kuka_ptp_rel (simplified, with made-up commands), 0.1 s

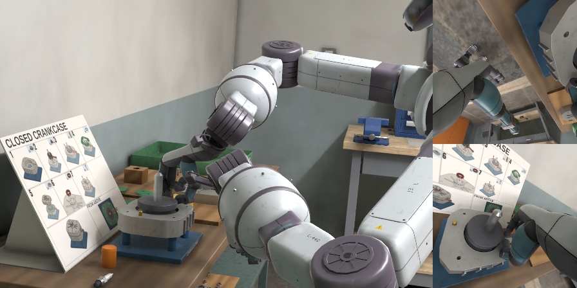R joints 123 22 -106 111 54 -96 122, 702 21 956, 8 -3 -100, 87 -49 9, 0, tips 24 43 133, 27 73 136, 8 54 93. L joints 64 56 -49 126 96 -68 147, 517 40 934, -5 -99 -16, 17 -17 97, 119, tips 21 14 152, 30 -130 154, 6 -130 154. Torso joints 440. Base. Camera 272 1553 1380, 21 -96 -17, -97 -23 7

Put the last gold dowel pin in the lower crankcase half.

R: PTP_REL {A1 -0.07, A2 -0.02, A3 -0.13, A4 -0.04, A5 -0.08, A6 0.10, A7 0.07}
R: GRIP(0.5)
